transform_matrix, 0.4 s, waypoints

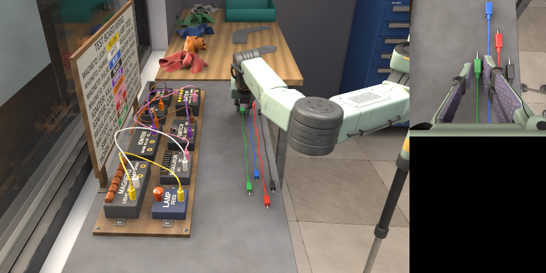R 627 -261 27, -1 -55 -84, -100 0 1, 18. Base. Camera 697 854 594, 5 -85 -52, -100 -4 -2
matrix: 0.002 -1.000 -0.005 0.627 -0.837 0.001 -0.546 -0.261 0.546 0.005 -0.837 0.027; gripper: 0.018
base: 0.000 0.000 0.000

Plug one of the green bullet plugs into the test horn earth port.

matrix: 0.002 -1.000 -0.004 0.627 -0.838 0.000 -0.546 -0.261 0.546 0.005 -0.838 0.026; gripper: 0.000
